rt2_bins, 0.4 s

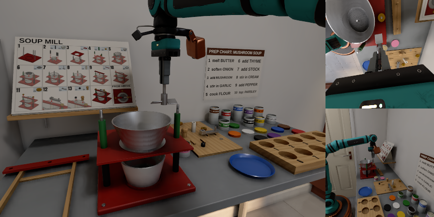R 622 157 294, 0 0 -100, 97 26 0, 10. Base. Camera 65 265 353, 95 -18 -26, -18 -98 1

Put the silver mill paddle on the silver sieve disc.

0 74 172 131 128 128 128 255 128 128 128
